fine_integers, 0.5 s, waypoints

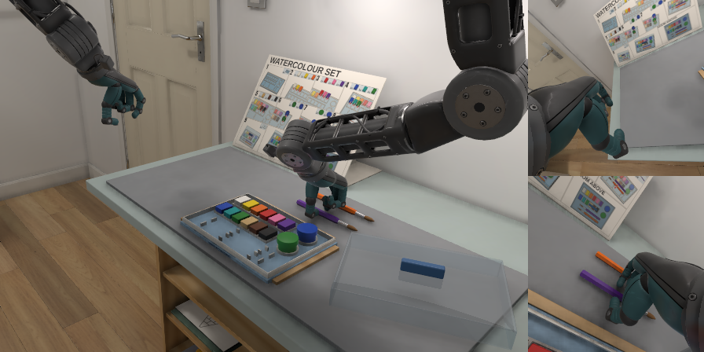R 292 -100 11, 0 0 -100, 88 -48 0, 12, tips 17 28 106, 18 66 108, 6 44 74, -10 40 66. L 256 363 176, 0 0 -100, -99 15 0, 31, tips 16 -15 107, 16 -79 108, 6 -43 74, -10 -40 66. Base. Camera -618 -257 507, 87 28 -41, 32 -95 3
29200,-10019,1108,26962,16016,4,1198,1741,2768,10604,1755,6580,10768,645,4353,7443,-993,4035,6626,25581,36251,17577,20502,-23758,-42,3095,1563,-1501,10725,1577,-7885,10756,605,-4308,7360,-979,-4012,6568,0,0,0

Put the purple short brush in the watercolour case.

29193,-9998,567,26965,16018,23,722,1741,3268,10604,1755,6080,10768,638,4300,7421,-993,4043,6626,25576,36220,17571,20499,-23755,-36,3144,1559,-1511,10718,1552,-7894,10756,607,-4322,7312,-977,-4011,6578,2,9,-1
